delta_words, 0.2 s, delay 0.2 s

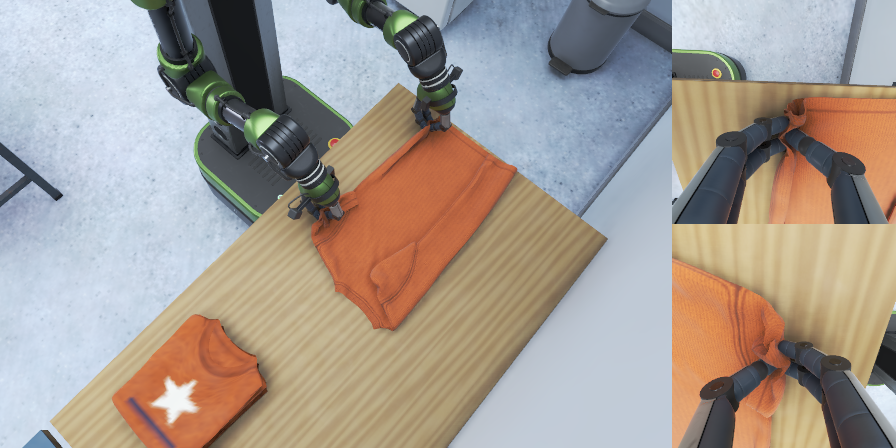R -23 1084 432, 5 100 -5, -82 7 56, 0, tips 0 -11 145, 12 2 147, -12 3 146. L 223 1085 654, 3 100 -2, 70 -4 -71, 0, tips 0 9 145, 12 -4 147, -12 -3 146. Base. Camera 1102, 0 94 35, 100 -1 0

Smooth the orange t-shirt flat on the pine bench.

R right 4 up 21 near 5 tipaway 1 tipleft 1t500532479i500472483m500474484 L right 1 up 11 near 1 tipaway 1 tipleft 1 open 1t500467478i500528483m500524485 B500500500
